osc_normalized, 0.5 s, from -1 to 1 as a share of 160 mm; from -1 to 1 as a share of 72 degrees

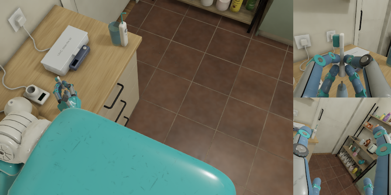R 380 -384 1286, 63 78 -7, 73 -62 -28, 126, tips 0 -73 123, 72 0 123, 0 72 123, -72 0 123. L 279 428 1023, 64 77 0, 54 -46 70, 14, tips 0 12 123, 13 0 123, 0 -16 123, -15 0 123. Camera -53 -82 1952, 40 19 -89, 43 -91 0

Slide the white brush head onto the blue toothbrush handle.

[0.000, 0.000, 0.000, 0.000, 0.000, 0.000, -1.00, 0.000, 0.000, 0.000, 0.000, 0.000, 0.000, 0.000, 0.000, 0.000, 0.000, 0.000, 0.000, -0.018, -0.008, -0.154, -0.003, 0.006, 0.000, 0.99, 0.000, -0.013, -0.007, -0.019, 0.000, -0.015, 0.000, 0.026, -0.019, 0.025, 0.000, -0.019]
